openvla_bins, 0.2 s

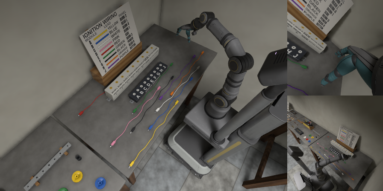R 261 -382 1137, -1 52 85, -70 -61 37, 81, tips 13 -10 103, 18 89 104, 3 89 105. Base. Camera 1873, 1 -52 -85

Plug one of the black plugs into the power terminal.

128 128 128 128 128 128 227 128 128 128 125 128 128 128 99 118 128 128 128
